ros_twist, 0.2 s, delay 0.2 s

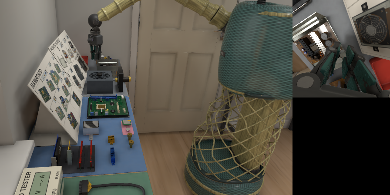R 948 -271 115, -1 0 -100, 76 -65 0, 16. Base. Camera 808 1332 638, -12 -88 -45, -99 10 7

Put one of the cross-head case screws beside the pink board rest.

twist: {linear: {x: 0.001, y: -0.002, z: -0.098}, angular: {x: 0.00, y: 0.00, z: 0.00}}
gripper: {position: 0.016}
cmd_vel: {linear: {x: 0.000, y: 0.000}, angular: {z: 0.00}}
